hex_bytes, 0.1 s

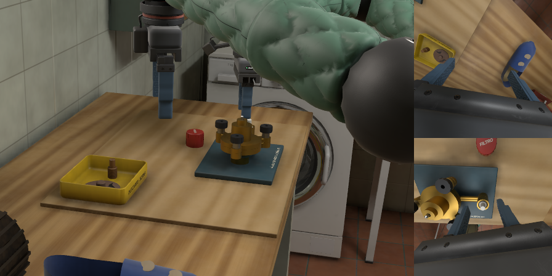R 100 444 1472, 0 100 0, -5 0 100, 56. L -60 305 1046, 0 100 0, 14 0 -99, 110. Camera 553, 1 33 94, 100 -4 0

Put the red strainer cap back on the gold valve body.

8FF83F8068007FF7DE7E2800800800800800800000
